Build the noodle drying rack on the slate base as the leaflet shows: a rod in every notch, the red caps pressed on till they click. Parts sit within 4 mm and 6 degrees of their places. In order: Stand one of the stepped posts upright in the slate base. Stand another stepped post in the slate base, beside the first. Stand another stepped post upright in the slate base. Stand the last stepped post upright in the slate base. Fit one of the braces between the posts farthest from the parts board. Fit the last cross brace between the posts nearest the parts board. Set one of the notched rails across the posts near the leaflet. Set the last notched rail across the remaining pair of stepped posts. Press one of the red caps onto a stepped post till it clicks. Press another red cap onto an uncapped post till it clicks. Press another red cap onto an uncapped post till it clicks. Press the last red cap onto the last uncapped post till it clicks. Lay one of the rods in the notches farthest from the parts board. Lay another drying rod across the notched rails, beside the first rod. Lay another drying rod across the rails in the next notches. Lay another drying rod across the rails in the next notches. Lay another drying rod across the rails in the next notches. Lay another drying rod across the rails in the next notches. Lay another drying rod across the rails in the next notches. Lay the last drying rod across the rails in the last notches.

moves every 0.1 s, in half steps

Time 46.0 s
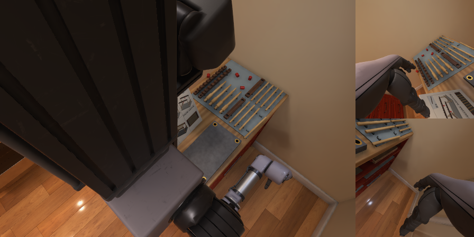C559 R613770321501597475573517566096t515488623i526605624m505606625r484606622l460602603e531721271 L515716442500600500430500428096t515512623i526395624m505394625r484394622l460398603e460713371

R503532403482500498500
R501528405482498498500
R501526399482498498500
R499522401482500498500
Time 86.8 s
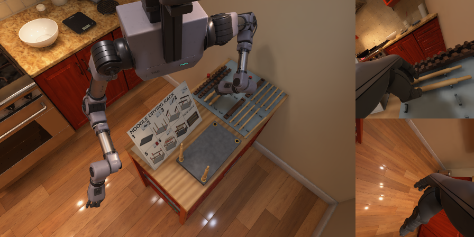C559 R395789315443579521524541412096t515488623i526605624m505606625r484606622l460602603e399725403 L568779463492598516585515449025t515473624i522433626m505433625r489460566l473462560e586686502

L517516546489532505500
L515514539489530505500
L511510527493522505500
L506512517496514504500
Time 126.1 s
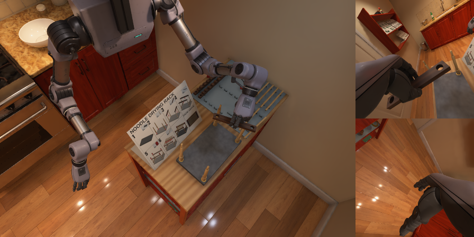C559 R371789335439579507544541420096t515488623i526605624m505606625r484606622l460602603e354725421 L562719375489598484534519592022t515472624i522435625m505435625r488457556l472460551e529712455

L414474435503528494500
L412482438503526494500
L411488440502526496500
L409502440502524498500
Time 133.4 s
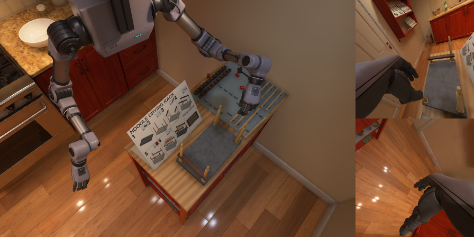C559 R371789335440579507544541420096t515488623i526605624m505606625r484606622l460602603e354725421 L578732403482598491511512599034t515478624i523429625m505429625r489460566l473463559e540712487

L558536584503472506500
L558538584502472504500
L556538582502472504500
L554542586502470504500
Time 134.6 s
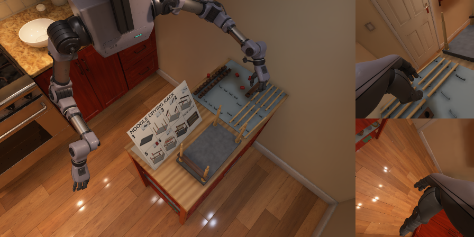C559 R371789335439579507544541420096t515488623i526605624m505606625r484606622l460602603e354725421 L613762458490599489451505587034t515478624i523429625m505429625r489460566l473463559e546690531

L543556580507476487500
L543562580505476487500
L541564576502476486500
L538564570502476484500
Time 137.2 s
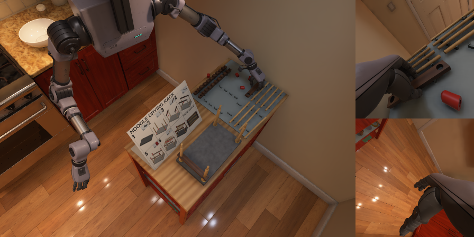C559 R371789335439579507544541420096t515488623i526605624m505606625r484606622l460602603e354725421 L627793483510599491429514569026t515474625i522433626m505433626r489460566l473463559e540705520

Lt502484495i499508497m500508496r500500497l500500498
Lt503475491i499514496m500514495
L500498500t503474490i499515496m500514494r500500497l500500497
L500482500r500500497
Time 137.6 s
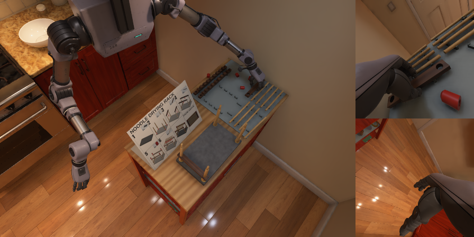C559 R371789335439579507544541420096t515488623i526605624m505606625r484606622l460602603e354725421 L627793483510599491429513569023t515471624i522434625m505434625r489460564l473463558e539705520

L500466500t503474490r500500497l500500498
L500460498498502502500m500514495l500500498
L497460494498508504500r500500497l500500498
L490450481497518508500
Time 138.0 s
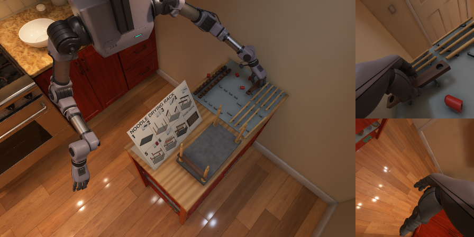C559 R371789335439579507544541420096t515488623i526605624m505606625r484606622l460602603e354725421 L627785482508599490431513571022t515471624i522434625m505434625r489460560l473463555e540701527

L480442468497526512500r500499497l500499498
L471438455497530512500
L464440446495534513500
L459444440495536513500r500499498l500499498
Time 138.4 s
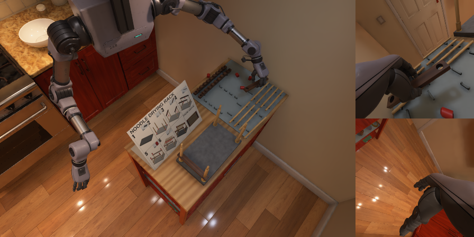C559 R371789335439579507544541420096t515488623i526605624m505606625r484606622l460602603e354725421 L620772473497599487447509584022t515471624i522434625m505434625r488459557l473462553e544691532

L461448438495536511500
L458450434495536509500
L456454435495536507500
L454454433494538505500
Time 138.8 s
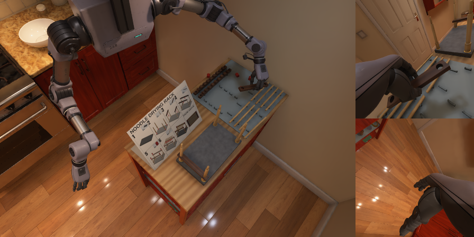C559 R371789335439579507544541420096t515488623i526605624m505606625r484606622l460602603e354725421 L610762459487598487471509595022t515471624i522434625m505434625r488458556l472461551e547688530

L456458435494536503500
L454458433496536502500
L454460433496536500500
L454462433496536498500
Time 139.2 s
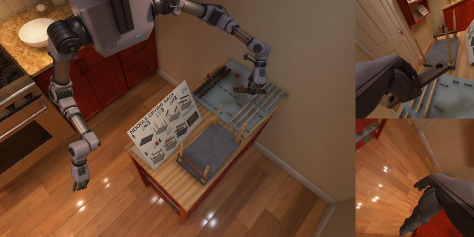C559 R371789335439579507544541420096t515488623i526605624m505606625r484606622l460602603e354725421 L601753446483598488495511599022t515471624i522434625m505434625r488458556l472461551e549692524

L454464433496536498500
L454464431496538496500
L454466431496536496500
L452466431495536494500
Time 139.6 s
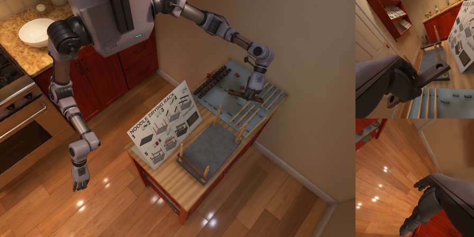C559 R371789335439579507544541420096t515488623i526605624m505606625r484606622l460602603e354725421 L590745430483598490526515595022t515471624i522434625m505434625r488458556l472461551e548699512

L452468431497536492500
L452470429497536492500
L452472431497534492500
L452474433497532490500
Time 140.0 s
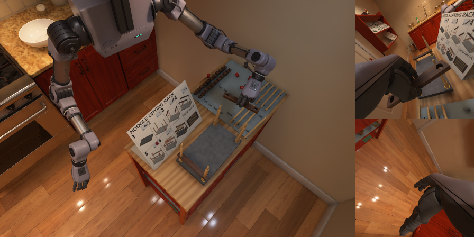C559 R371789335439579507544541420096t515488623i526605624m505606625r484606622l460602603e354725421 L579738414486599491552515584022t515471624i522434625m505434625r488458556l472461551e545707494

L454476437497530490500
L462482446497526492500
L474490463499516494500
L481498474500508498500
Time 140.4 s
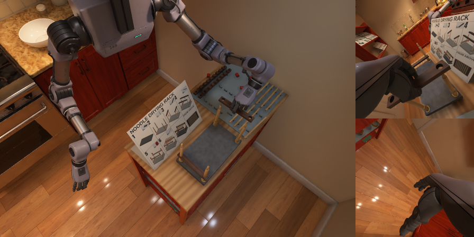C559 R371789335439579507544541420096t515488623i526605624m505606625r484606622l460602603e354725421 L571734403491599491568512573022t515471624i522434625m505434625r488458556l472461551e541710479

L486504482500502500500
L493514491
L498522498
L500516500
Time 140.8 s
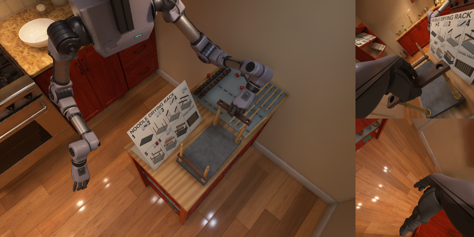C559 R371789335439579507544541420096t515488623i526605624m505606625r484606622l460602603e354725421 L569737400491599492568512572022t515471624i522434625m505434625r488458556l472461551e539712476

hold
hold
hold
L502506502
L502514502
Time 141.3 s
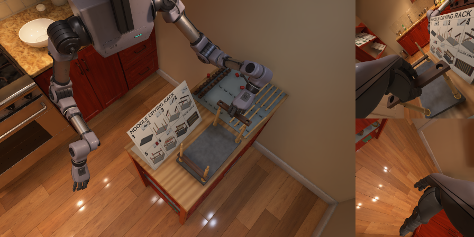C559 R371789335439579507544541420096t515488623i526605624m505606625r484606622l460602603e354725421 L569738400491599492568512572022t515471624i522434625m505434625r488458556l472461551e538712476

L502524502
L500532500
L500534500
L500534500
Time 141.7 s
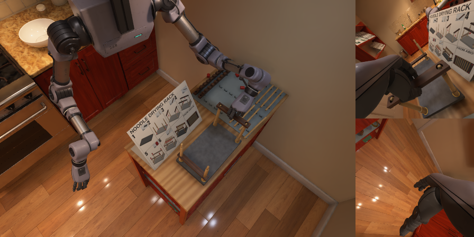C559 R371789335439579507544541420096t515488623i526605624m505606625r484606622l460602603e354725421 L569744401491599492568512572022t515471624i522434625m505434625r488458556l472461551e537713476

L500530500
L500528500
L500546500
L500568500
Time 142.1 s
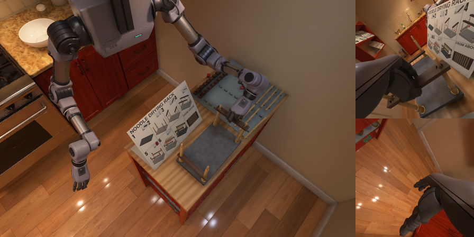C559 R371789335439579507544541420096t515488623i526605624m505606625r484606622l460602603e354725421 L569753400491599492568512572022t515471624i522434625m505434625r488458556l472461551e535715475

L500580500
L500578500
L500580500
L500574500
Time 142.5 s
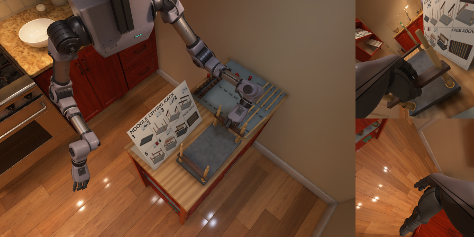C559 R371789335439579507544541420096t515488623i526605624m505606625r484606622l460602603e354725421 L569770400490599492568513572022t515471624i522434625m505434625r488458556l472461551e532716471

L500554500
L500528498
hold
Lt502474491m500513495r500499500l500499499
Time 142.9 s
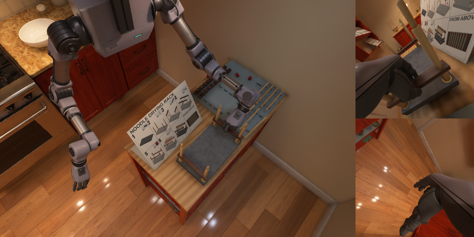C559 R371789335439579507544541420096t515488623i526605624m505606625r484606622l460602603e354725421 L569778400491599491568513572022t515471624i522434625m505434625r488458556l472461551e531715468

hold
hold
hold
hold
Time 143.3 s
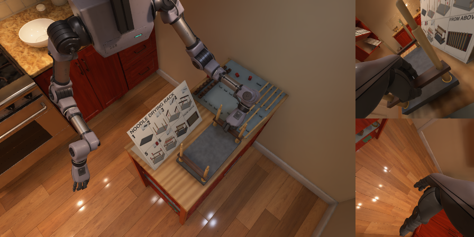C559 R371789335439579507544541420096t515488623i526605624m505606625r484606622l460602603e354725421 L569778400491599491568512572023t514471624i522434625m505434625r488457556l472460550e531715468

L500502500t501485496i499508498m500507498
Lt500499500i500501500m500501500
Lt500501500i500499500m500499500
hold
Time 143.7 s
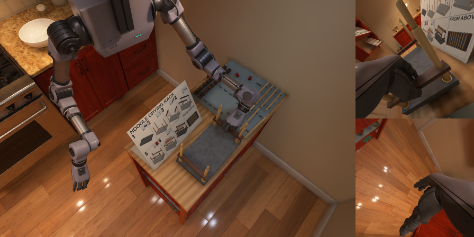C559 R371789335439579507544541420096t515488623i526605624m505606625r484606622l460602603e354725421 L569778400491599491568512572025t514473624i522433625m505433626r488457556l472460550e531715468

Lt500500499i500499500m500499500
Lt500501500i500499500m500499500
Lt500503500i500496500m500496500
Lt500504500
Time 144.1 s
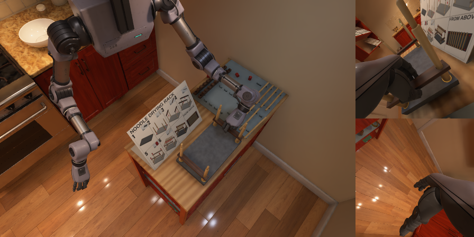C559 R371789335439579507544541420096t515488623i526605624m505606625r484606622l460602603e354725421 L569779400491599492568512572028t514474624i522432625m505432626r488457556l472460550e531715468

Lm500498500r500501502l500501501
Li500499500r500501505l500501504
L500492500t501500500i500501500r500503507l501503505
L500476500i500501500r500502507l501502506
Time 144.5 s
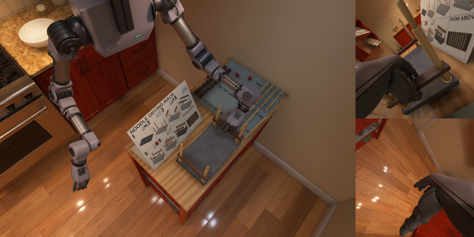C559 R371789335439579507544541420096t515488623i526605624m505606625r484606622l460602603e354725421 L569778400491599491568512572034t514478624i523429625m505429625r488459560l473461554e531715468

L500464502r500501505l500501505
L500460504502498500500r500500503l500500504
L497452508506492497500r500500502
L494436515510482497500
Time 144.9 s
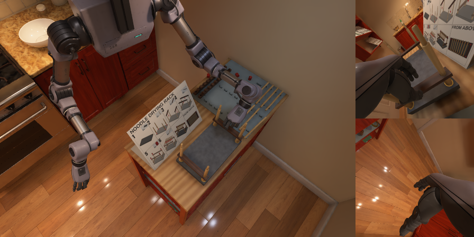C559 R371789335439579507544541420096t515488623i526605624m505606625r484606622l460602603e354725421 L569769401493600493566510574033t515477624i523429625m505429625r489460565l473463559e531717473

L491422523514476496500
L490412531517470494500
L488412534517468494500
L488410538515468492500
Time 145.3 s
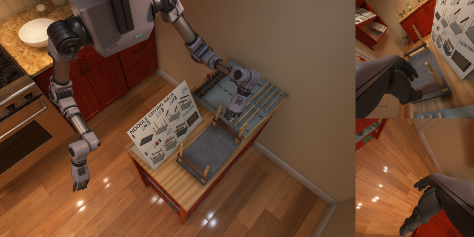C559 R371789335439579507544541420096t515488623i526605624m505606625r484606622l460602603e354725421 L567750408498600504549498587033t515477624i523429625m505429625r489460566l473463559e530719484

L490410539513468492500
L491406541511468493500
L490414537509470493500
L490430533507476495500
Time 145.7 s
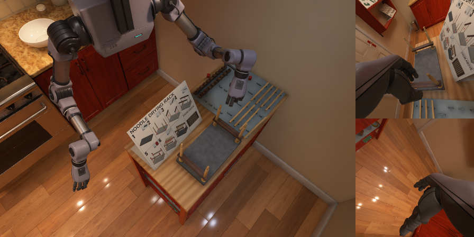C559 R371789335439579507544541420096t515488623i526605624m505606625r484606622l460602603e354725421 L565730417503599512526487596033t515477624i523429625m505429625r489460566l473463559e535716495

L491446525504484498500
L494464517502492500500
L497480508
hold
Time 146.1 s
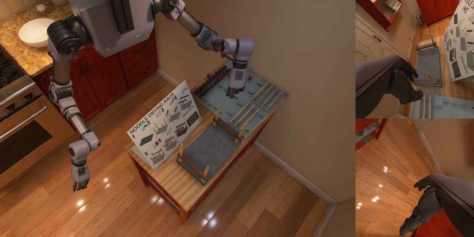C559 R371789335439579507544541420096t515488623i526605624m505606625r484606622l460602603e354725421 L563721421503599514518485597033t515477624i523429625m505429625r489460566l473463559e540711500

L500498500
L500500500500500500500
hold
B498501497
B489505488
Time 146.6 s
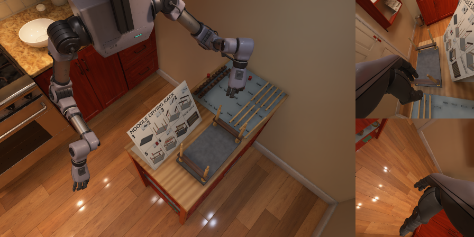C559 R371789336439579507544541420096t515488623i526605624m505606625r484606622l460602603e354725422 L563721421503599514518485597033t515477624i523429625m505429625r489460566l473463559e540711500

B476512475
B464518462
B454523451
B449525445
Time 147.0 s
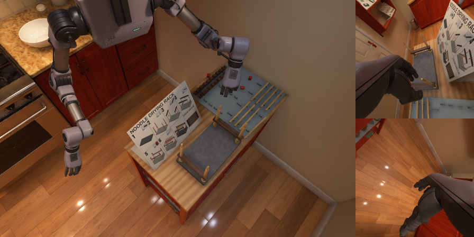C559 R355789359441579514535541416096t515488623i526605624m505606625r484606622l460602603e348725446 L556721423505599514529485595033t515477624i523429625m505429625r489460566l473463559e541711504

B448526444
B450525446
B456522453
B464518461
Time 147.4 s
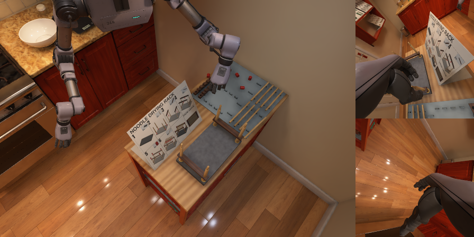C559 R336789398444579523521541411096t515488623i526605624m505606625r484606622l460602603e343725485 L544721428507599513544485589033t515477624i523429625m505429625r489460566l473463559e543711510

B476512475
B489505489
hold
hold
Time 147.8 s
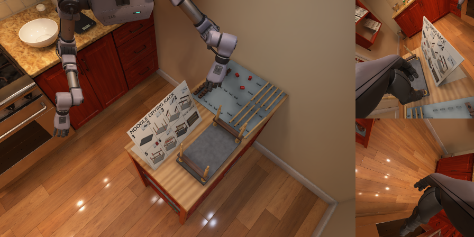C559 R332789409445579526516541410096t515488623i526605624m505606625r484606622l460602603e343725496 L541721430508599513548485586033t515477624i523429625m505429625r489460566l473463559e544711512

hold
hold
hold
L503506506500496500500i500501500m500501500
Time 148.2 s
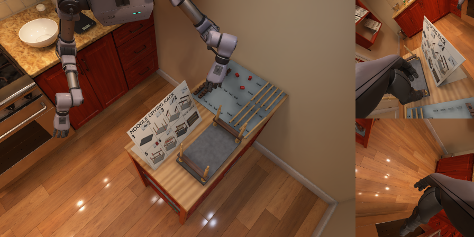C559 R332789409445579526516541410096t515488623i526605624m505606625r484606622l460602603e343725496 L541721430508599513548485587033t515477624i523429625m505429625r489460566l473463559e544711512

L504514514500492500500t500497500i500504500m500504500
L509530523502484500500t500496500
L512544533502476498500
L517556542504470498500m500502499
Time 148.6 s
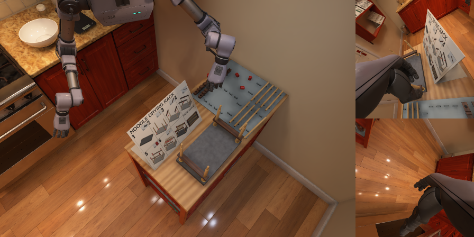C559 R332789409445579526516541410096t515488623i526605624m505606625r484606622l460602603e343725496 L543727435507599515537484591026t515474624i522433625m505433625r489460566l473463559e546710522

L522566550504466498500t500493499i500504499m500504499r500500498l500500499
L524568552504464496500t500499500i500501500m500501500r500500501l500500501
L526568555505464493500t500497500i500502500m500502500r500500499l500499500
L526564555504466496500t500503501i500498501m500498501r500500501l500500501
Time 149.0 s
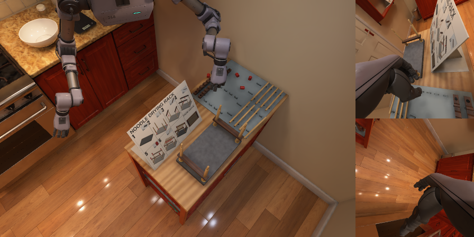C559 R332789409445579526516541410096t515488623i526605624m505606625r484606622l460602603e343725496 L548742446505598520511480597021t515471624i522435625m505435625r489460566l473463560e548705540

L528560553502466496500
L528556553502466496500
L524554552500466498500
L524548552498466500500
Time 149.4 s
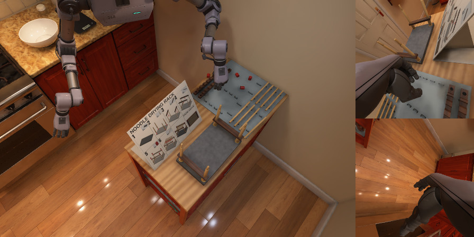C559 R332789409445579526516541410096t515488623i526605624m505606625r484606622l460602603e343725496 L554754458502598522485479597024t515473624i522434626m505434626r489460566l473463560e549698553

L524546554496464500500
L520542554496464500500
L516542554496466500500
L519540556496466502500
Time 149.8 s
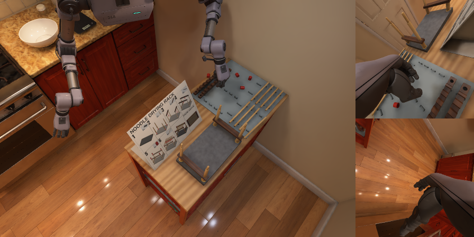C559 R332789409445579526516541410096t515488623i526605624m505606625r484606622l460602603e343725496 L559764470495598519460481589025t515473624i522434626m505434626r489460566l473463560e550689562

L517540560496464502500
L515540563496464502500
L509540563496466502500
L509536559498470500500
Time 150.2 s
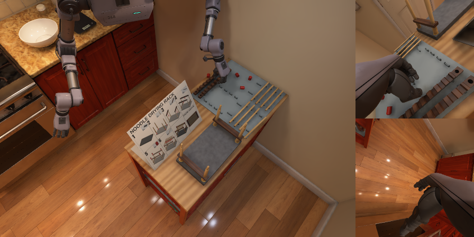C559 R332789409445579526516541410096t515488623i526605624m505606625r484606622l460602603e343725496 L562773483489598514437483576025t515473624i522434626m505434626r489460566l473463560e549683569

L506530550500478500500
L502526536500488500500
L503522526
L502522514
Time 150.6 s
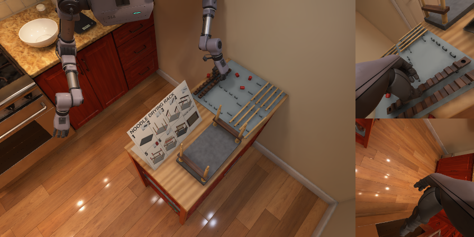C559 R332789409445579526516541410096t515488623i526605624m505606625r484606622l460602603e343725496 L563779492488598512430483569025t515473624i522434626m505434626r489460566l473463560e544684573

L500524504
L498516500
hold
L502500500
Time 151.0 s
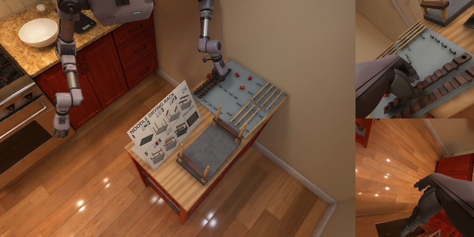C559 R332789409445579526516541410096t515488623i526605624m505606625r484606622l460602603e343725496 L563782493488598512430483569025t515473624i522434626m505434626r489460566l473463560e540689574

hold
hold
L500514500500498500500
L500530500
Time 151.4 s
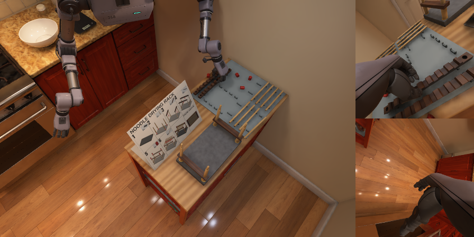C559 R332789409445579526516541410096t515488623i526605624m505606625r484606622l460602603e343725496 L563784493488598512429483569025t515473624i522434626m505434626r489460566l473463560e538691574

L498536498
L498530498
L500518500
hold
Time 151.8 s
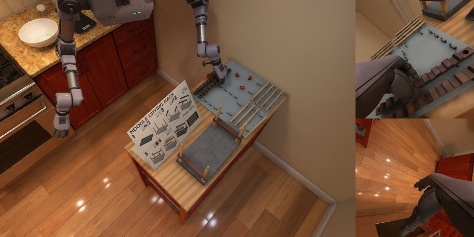C559 R332789409445579526516541410096t515488623i526605624m505606625r484606622l460602603e343725496 L562790492487598512429482568025t515473624i522434626m505434626r489460566l473463560e531699573

hold
hold
Lt500497500i500503500m500503500
L500500500t500494500i499506500m500506500
Li499506500
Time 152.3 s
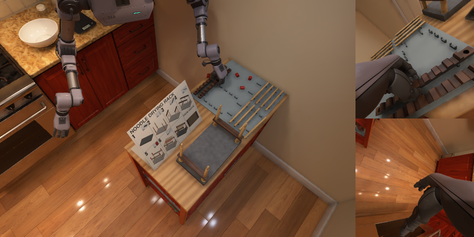C559 R332789409445579526516541410096t515488623i526605624m505606625r484606622l460602603e343725496 L562790493488598512429483568020t515471625i522436626m505436626r489460566l473463560e531699573

Lt500495500i499507500
Lt501490497i500506498m500505497r500500499l500500499
Lt502479493i499511496m500510495r500500497l500500497
L498498502t503471488i499515494m500514493
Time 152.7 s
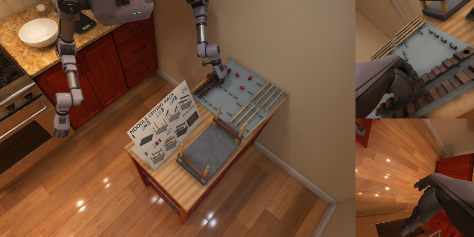C559 R332789409445579526516541410096t515488623i526605624m505606625r484606622l460602603e343725496 L562790492488599512429483568016t515468624i522438626m505438625r489460564l473463558e531699573

L500482500i499515494m500513494r500500497
L500466500t503472489i499517494m500515494r500500497l500500498
L502450498500498498500l500500498
L501436490499496494500t504473489m500515493r500500497l500500498
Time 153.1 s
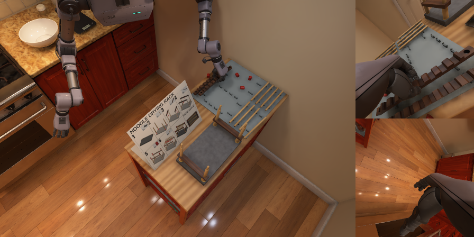C559 R332789409445579526516541410096t515488623i526605624m505606625r484606622l460602603e343725496 L563781492489599512428484568015t514468624i522438626m505438626r489460561l473463556e538691574

L497426470499494490500r500499497l500500498
L492422449497490488500
L490428429497488488500r500499497l500499498
L489438421499488490500
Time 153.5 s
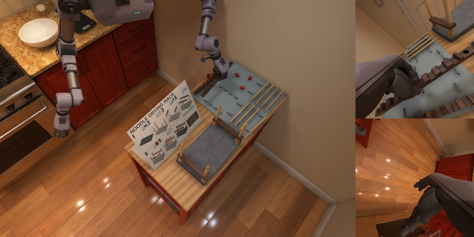C559 R332789409445579526516541410096t515488623i526605624m505606625r484606622l460602603e343725496 L561765480497600509422492562015t515468624i522438626m505438625r488459557l473462553e544688571

L484446413501490492500
L482450410501492494500r500499499l500499498
L475452406500492496500
L473456408500492498500
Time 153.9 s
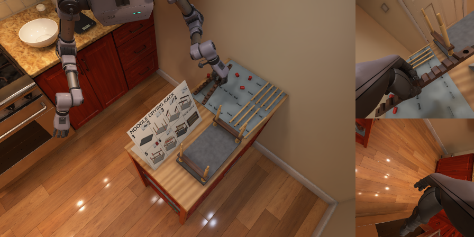C559 R332789409444579526516541410096t515488623i526605624m505606625r484606622l460602603e343725496 L557754460500600509417495556015t515468624i522438626m505438625r488458556l472461551e524718553

L471458409502494500500
L469458409502496502500r500499500l500499499
L467460409500498504500
L465460409500498504500
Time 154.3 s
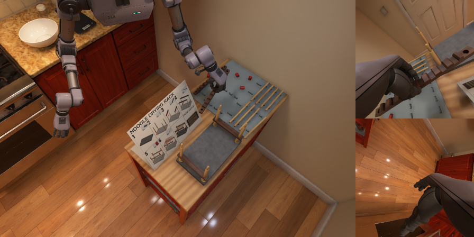C559 R332789409444579526516541410096t515488623i526605624m505606625r484606622l460602603e343725496 L550745440497600509416492554015t515468624i522438626m505438625r488457556l472460550e506731521

L465460407500500504500
L465464407501502506500
L465468409501504506500
L463468410501506506500
